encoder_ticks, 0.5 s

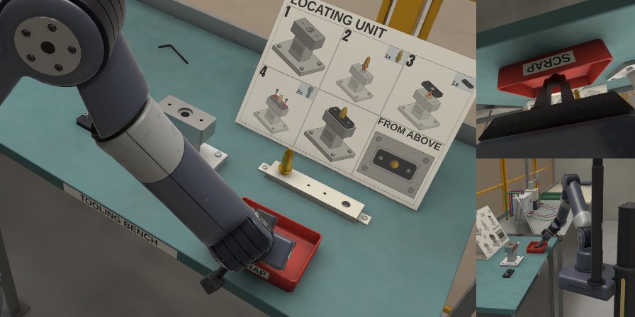R joints 37 50 89 66 42 -117, 560 -200 33, 59 32 -74, -48 88 0, 19. Torso joints 523. Base. Camera 127 -593 723, 49 56 -67, 82 -56 13
2463,2621,3059,2796,2526,716,19,523,0,0,2048

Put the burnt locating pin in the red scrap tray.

2463,2621,3058,2796,2525,717,36,523,0,0,2048
